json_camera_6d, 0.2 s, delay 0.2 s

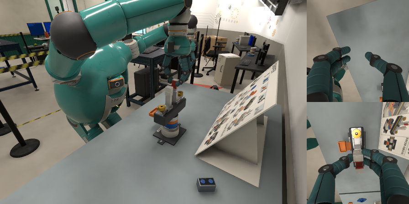R 78 -78 541, 2 88 47, 80 27 -54, 15, tips 0 -16 146, 12 16 147, -12 16 147. L 200 -219 917, 2 87 49, 60 38 -70, 32, tips 0 25 146, 12 -24 146, -12 -25 146. Base. Camera 433, -2 -87 -50
{"right": {"position": [0.078, -0.078, 0.541], "rotation": [0.604, -0.384, 0.699, 0.797, 0.268, -0.541], "gripper": 0.015, "thumb": [0.000, -0.016, 0.146], "index": [0.012, 0.016, 0.147], "middle": [-0.012, 0.016, 0.147]}, "left": {"position": [0.200, -0.219, 0.917], "rotation": [0.800, -0.310, 0.513, 0.599, 0.383, -0.703], "gripper": 0.032, "thumb": [0.000, 0.025, 0.146], "index": [0.012, -0.024, 0.146], "middle": [-0.012, -0.025, 0.146]}, "base": [0.000, 0.000, 0.000]}

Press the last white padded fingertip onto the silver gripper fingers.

{"right": {"position": [0.078, -0.072, 0.544], "rotation": [0.604, -0.384, 0.699, 0.797, 0.268, -0.541], "gripper": 0.000, "thumb": [0.000, 0.000, 0.139], "index": [0.012, 0.003, 0.142], "middle": [-0.012, 0.003, 0.142]}, "left": {"position": [0.200, -0.219, 0.917], "rotation": [0.800, -0.310, 0.513, 0.599, 0.383, -0.703], "gripper": 0.033, "thumb": [0.000, 0.025, 0.145], "index": [0.012, -0.024, 0.146], "middle": [-0.012, -0.025, 0.147]}, "base": [0.000, 0.000, 0.000]}
